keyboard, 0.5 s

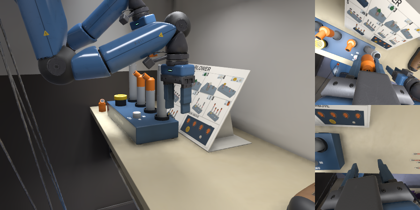R 59 163 648, 3 100 1, 59 -1 -81, 60. L -21 10 868, 31 95 6, 64 -16 -75, 37. Base. Camera 330, 0 24 97, 100 -1 0

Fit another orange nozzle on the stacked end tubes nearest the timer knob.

L> d36 f2 s26 i2 e5 j6 x5
